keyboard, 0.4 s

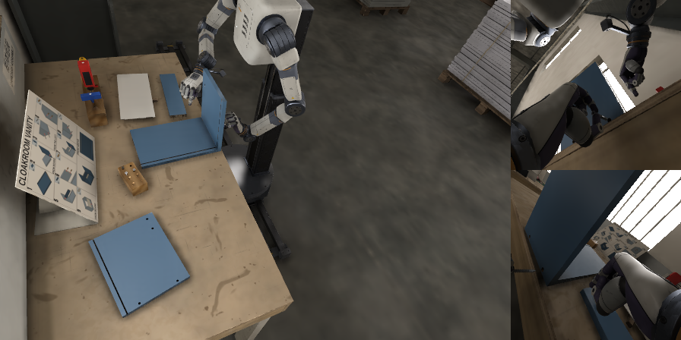R -151 973 1178, -18 88 -44, -34 -47 -82, 0, tips 21 44 80, 17 47 124, 6 44 75, -10 41 66, -23 39 60. L -16 1028 1134, -90 -9 -43, -8 100 -4, 0, tips 18 -36 106, 19 -54 108, 6 -45 63, -10 -43 56, -22 -41 51. Base. Camera 1888, 13 76 63, 99 -16 0

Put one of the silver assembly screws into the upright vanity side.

L> a3 s1
